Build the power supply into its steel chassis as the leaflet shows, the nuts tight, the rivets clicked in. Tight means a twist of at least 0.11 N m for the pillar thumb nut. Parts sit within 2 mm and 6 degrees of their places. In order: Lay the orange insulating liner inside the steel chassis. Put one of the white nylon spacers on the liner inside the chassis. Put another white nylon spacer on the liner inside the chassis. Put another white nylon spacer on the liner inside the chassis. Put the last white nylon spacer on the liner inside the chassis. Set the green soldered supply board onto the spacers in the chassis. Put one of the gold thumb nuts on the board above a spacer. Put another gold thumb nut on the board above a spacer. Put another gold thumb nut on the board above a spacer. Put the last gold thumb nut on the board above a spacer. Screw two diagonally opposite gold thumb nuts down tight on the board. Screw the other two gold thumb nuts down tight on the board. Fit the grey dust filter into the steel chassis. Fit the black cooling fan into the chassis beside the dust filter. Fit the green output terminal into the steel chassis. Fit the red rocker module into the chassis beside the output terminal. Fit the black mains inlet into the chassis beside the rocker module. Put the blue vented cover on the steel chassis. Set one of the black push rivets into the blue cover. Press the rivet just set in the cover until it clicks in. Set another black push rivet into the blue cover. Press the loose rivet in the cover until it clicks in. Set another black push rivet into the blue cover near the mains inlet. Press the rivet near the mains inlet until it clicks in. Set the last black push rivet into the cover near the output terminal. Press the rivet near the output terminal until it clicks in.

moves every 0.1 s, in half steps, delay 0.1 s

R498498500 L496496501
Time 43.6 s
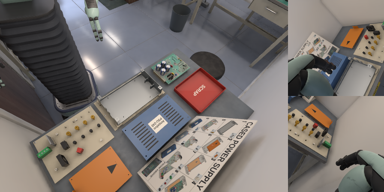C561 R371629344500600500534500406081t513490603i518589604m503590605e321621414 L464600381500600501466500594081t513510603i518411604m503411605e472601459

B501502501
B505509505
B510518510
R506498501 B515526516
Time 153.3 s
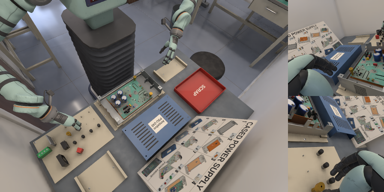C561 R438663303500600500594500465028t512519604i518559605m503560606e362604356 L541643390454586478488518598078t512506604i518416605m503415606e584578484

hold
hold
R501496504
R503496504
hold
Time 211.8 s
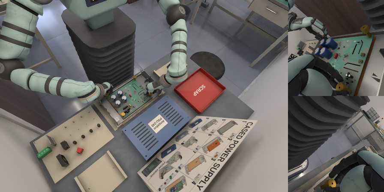C561 R469668346500600500548500588018t512523604i518554605m503554605e389614342 L527668349501600501597499526018t514477605i518445606m503447605e552605421

R500496502500390500500i500501500 L500496502498390500500
R502496500500390502500 L501496504498392500500e537504552
R502498500498390502500 L495500505498394502500e499544545
R500500500498386500500 L494500501498386502500
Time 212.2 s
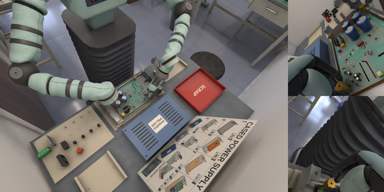C561 R469668346500600500469500595019t512523604i518555605m503555605e407611334 L527668350501600502549498587020t513477605i518444606m504445605e563606434

R498502500498412500500 L500498498496408501500
R498500502498458500500 L502496498496454499500
hold
hold
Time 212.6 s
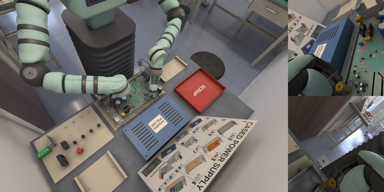C561 R469668346501600500426501567019t512523604i518555605m503555605e418608332 L526668349500600500498500600020t513477605i518444606m504445605e558617440

hold
Rt501500500
R500496502t500503500i500497500m500497500 Lt500496500i500504500m500502501
R500496502500500502500t500505500i500495500m500495500 L501498504502504500500t500494500i500506500m500504501
L500498502502508500500t500494500i500506500m500505500
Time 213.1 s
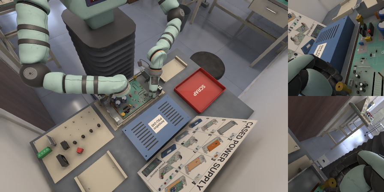C561 R469668346500600500426500567017t513524604i518554605m503554605e419608332 L526669349500600500498500600017t513475605i518446606m504446606e557617439

R500498502500502500500t500502500i500495500m500495500 L500498502500506500500t500494500i500506500m500506500
Rt500499500m500495500 L500496502500504500500t500499499i500501499m500506499
R498496502500502500500t500501500i499499500m500499500 Lt500497499i500502499m500502499
R500496502500510500500t500507498i499496498m501499499 L500498502500510500500t500492498i499507498
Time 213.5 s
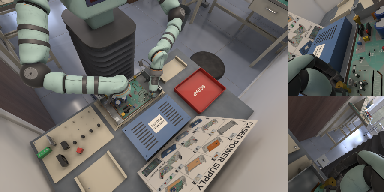C561 R469668346500600500427500568012t513525605i518550606m503549606e418608332 L527669349500600501503499600011t513473605i518448606m503450606e558616439

R500498502500550500500t501513496i499494497m501498498e473512508 L498498502500550500500t501487496i499510497m500503498
R498498502500590500500t501511497 L499498504500590500500e528450478
R499498504500608500500i500493498 L501498504500606500500t501488496m500504498
R499498504500612500500m500497499 L502496502500610500500t501486496i499509497m501505498
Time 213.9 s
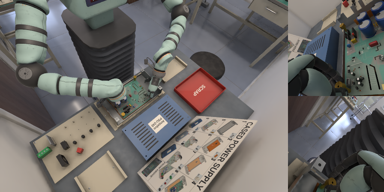C561 R469668346500600500466500594009t512528604i518550605m504549605e408611334 L527669350501600502547498588008t513471605i518450606m503450605e562608435

R499496504500612500500t502511497 L502496502500614500500t500485495i499510496
R499496504500612498500t502513496i499493498m500496499e412518540 L500498502498614502500i499511496
R500498502500590498500t503514495i499492497m500496498 L498498502498592502500
R500498502500560498500 L498496502500564500500
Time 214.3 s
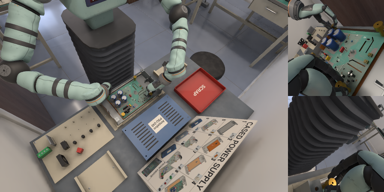C561 R469668346499600500540500592009t512527604i518549605m503549605e393614340 L527669349501600500595499532008t514471605i518450606m504451605e554606424

R501496504500546500500t503513496 L498498502500550500500
R501496504500544500500 L498498502500546500500
R501496504500544498500 L499498504502540498500
R501496504500530498500 L495498507502526498500e412462446
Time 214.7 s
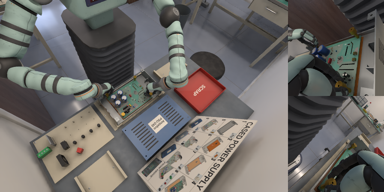C561 R469668346499600500574500568008t512528604i518549605m503549605e384614345 L527669349500600499600500490008t514471605i518450606m504451605e541602412

R500496502500512500500
hold
L499498506500502500500
Lt498484495i500509497
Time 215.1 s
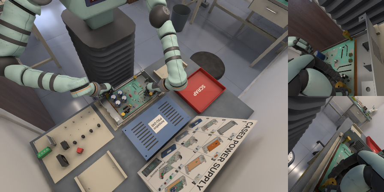C561 R469668346500600501582500557008t512528604i518549605m503549605e382615347 L527669349501600500598499479008t514472605i517451605m504451605e530597405

Rt503512496i499493497 Lt498486495i500508497
Rt502505499i499497499m500498500 Lt499494498i500504499m500501499
R500498502500498500500t500499500i500501500m500501500 L497496505500498500500t501500500i499500500m500499500e518510511
R500496502500484500500t500499500 L499496504500484500500t501501500i499499500e563528538
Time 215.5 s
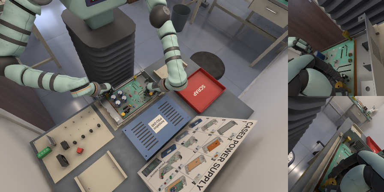C561 R469668346500600500582500557009t512528604i518549605m503549605e382615347 L527669349501600499598499479009t513472605i518451605m504451605e530597405

R500494502500466500500t500498500i500501500m500502500 L499496504500466500500t500501500i499498500m500498500
R501494504500456500500t500498500i500502500m500502500 L499494506500456502500t500502500i500498500m500497500
R500494502500452500500t500497500i500503500m500504500 L499494506500452502500t500503500i500496500m500496500
R498494502500450500500t500497500 L499492504498450500500t500504499i500495499m500495500
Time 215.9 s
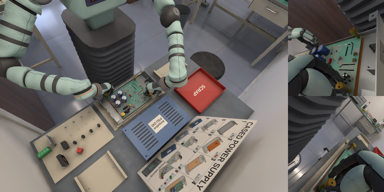C561 R469668346500600501568499573014t512525605i518551605m503551605e386614344 L527668349501600500600499500014t514475605i518448606m504449605e545603415

R498496502498430500500i500503500e558498472 L500494502498430500500t499502499i500497499m500497500
R498496502498402500500t500499500 L500496502500402500500
R500496502500388502500 L500496502498388502500
R502496500500388502500t501501500m500501500 L499496504496388503500e528522558
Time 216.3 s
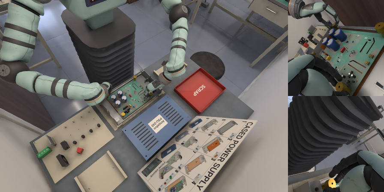C561 R469668346501600500519500598019t512523605i518555605m503555605e398612338 L527668349502600501584497553020t513477604i518444605m504445605e558607429

R502498500498386500500i499500500 L495498503498388502500e488560549
R500500502498386500500 L496500501498386500500
R498500500498418502500 L500500498498416498500
R498500500498466502500 L502496498498464498500
